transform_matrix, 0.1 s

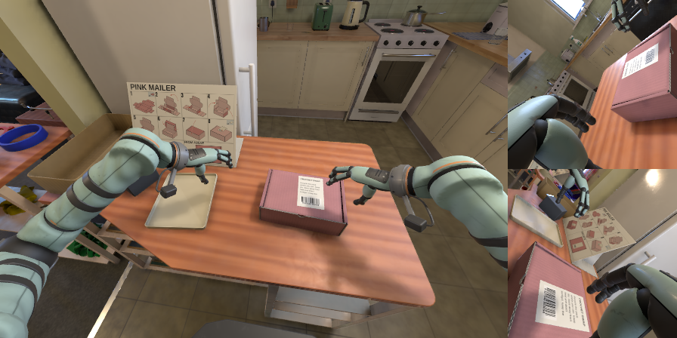R 474 -160 957, 19 22 -96, 54 79 29, 64, tips 12 0 104, 20 77 107, 3 76 106. L 486 171 966, 24 -14 -96, -64 72 -26, 65, tips 13 -1 105, 17 -79 106, 3 -78 105. Base. Head 9 38. Camera 156 13 1348, 68 12 -73, 15 -99 -2
right matrix: -0.821 0.539 0.188 0.474 0.570 0.790 0.225 -0.160 -0.027 0.292 -0.956 0.957; gripper: 0.064; thumb: 0.012 0.000 0.104; index: 0.020 0.077 0.107; middle: 0.003 0.076 0.106
left matrix: -0.731 -0.640 0.236 0.486 -0.677 0.723 -0.135 0.171 -0.084 -0.259 -0.962 0.966; gripper: 0.065; thumb: 0.013 -0.001 0.105; index: 0.017 -0.079 0.106; middle: 0.003 -0.078 0.105
base: 0.000 0.000 0.000
head: 0.149 0.663

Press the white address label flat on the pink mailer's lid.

right matrix: -0.763 0.612 0.209 0.464 0.645 0.740 0.189 -0.207 -0.039 0.280 -0.959 0.959; gripper: 0.066; index: 0.019 0.079 0.106; middle: 0.003 0.079 0.105
left matrix: -0.731 -0.641 0.236 0.486 -0.678 0.723 -0.135 0.171 -0.084 -0.258 -0.962 0.966; thumb: 0.013 0.000 0.105; middle: 0.003 -0.079 0.105
